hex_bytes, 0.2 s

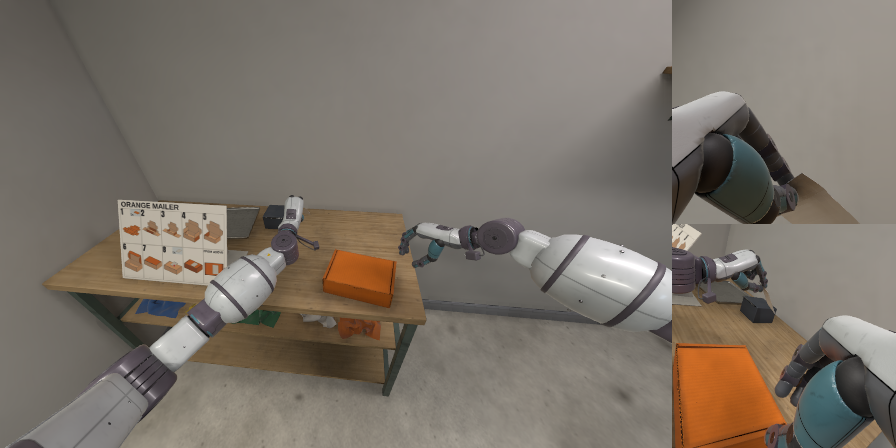R 238 516 516, -35 93 9, -54 -28 79, 31, tips 21 32 153, 30 84 154, 6 84 155. L -154 501 785, -7 46 89, -2 89 -46, 0, tips 22 -48 152, 26 -63 154, 9 -56 78. Base. Head 5 37. Camera 1534, 0 60 80, 100 0 0

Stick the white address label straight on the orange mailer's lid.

80E8BA8447D08157AABDF8008008008008008008008008009808D866482982982DFFF800800800800800800800800800800800800800800
